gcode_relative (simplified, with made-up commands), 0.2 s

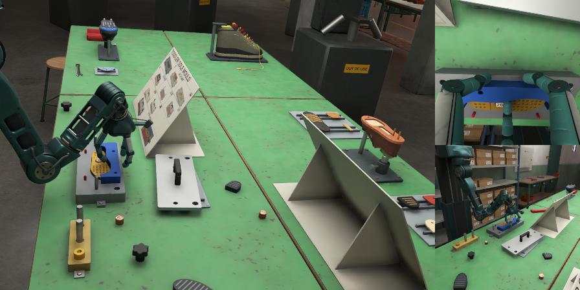R 398 184 61, -3 0 -100, -44 -90 1, 65, tips 0 -42 153, 35 20 153, -35 20 153. Base. Camera 370 -1070 746, 24 86 -44, 97 -21 11

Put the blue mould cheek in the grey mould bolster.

G91 G1 X-0.5 Y0.0 Z0.3 A0.1 B-0.2 C0.0 S68.5
M100 (thumb) 0.0 2.2 0.2
M100 (index) -4.1 -2.4 -0.3
